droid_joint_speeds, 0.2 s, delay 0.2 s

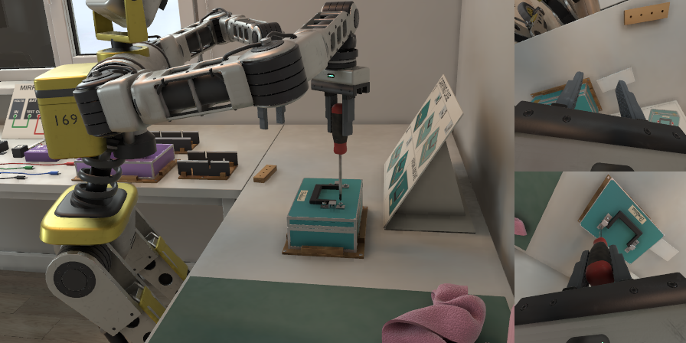R joints 100 25 -85 88 -81 100 -152, 461 -82 254, -1 -1 -100, -61 80 -1, 29. L joints 108 57 -100 127 101 -89 24, 341 201 201, 0 0 -100, 71 71 0, 52. Torso joints 349. Base. Camera 281 -1114 552, 1 94 -34, 100 -3 -6

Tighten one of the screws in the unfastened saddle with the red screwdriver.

[-0.01, 0.03, -0.04, 0.02, 0.02, -0.09, 1.52, 1.00, 0.00, 0.00, 0.00, -0.01, 0.00, 0.00, 0.00, 0.53, 0.000, 0.000, 0.000, 0.00]
